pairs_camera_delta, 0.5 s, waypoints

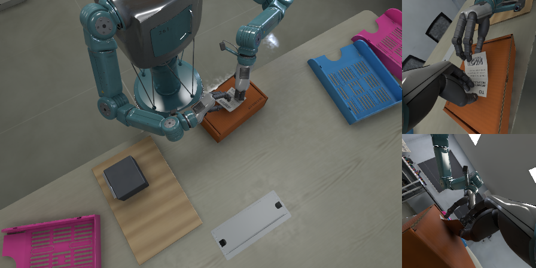R 85 -120 968, 76 -11 64, 41 -69 -60, 25, tips 15 26 125, 21 65 126, 4 67 125. L 144 -169 1015, 0 27 96, 0 -96 27, 16, tips 15 -31 124, 21 -62 125, 4 -63 125. Base. Camera 1744, 0 -33 -94

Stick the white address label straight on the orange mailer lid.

R: position x=+1 y=+1 z=+1 grip=-21 thumb thumb_x=+0 thumb_y=+11 thumb_z=+0 index index_x=+0 index_y=-12 index_z=+0 middle middle_x=+0 middle_y=-10 middle_z=+0 | L: position x=+1 y=+0 z=+5 rotation rx=+0.5 ry=-0.1 rz=+0.0 grip=+3 thumb thumb_x=+0 thumb_y=+0 thumb_z=+0 index index_x=+0 index_y=-5 index_z=+1 middle middle_x=+0 middle_y=-1 middle_z=+0 | base forward=+0 left=+0 turn_left=+0.0
